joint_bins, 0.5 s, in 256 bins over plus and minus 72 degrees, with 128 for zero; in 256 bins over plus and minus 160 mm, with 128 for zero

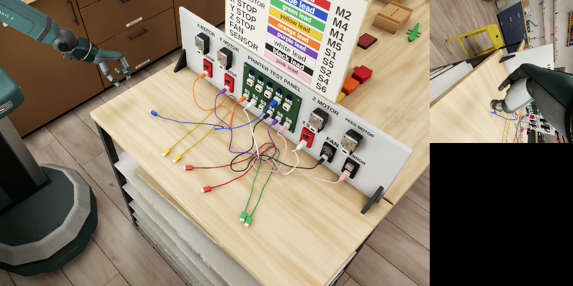R joints -60 19 118 -3 -42, 344 476 94, 47 2 -88, -4 100 0, 15, tips 15 26 124, 15 68 125, 7 43 74. Torso joints 610. Base. Camera 1297 24 1009, -45 42 -78, 69 72 -1

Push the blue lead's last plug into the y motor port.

128 128 128 128 128 40 128 128 128 128 128 128 128 128 128 128 224 128 128
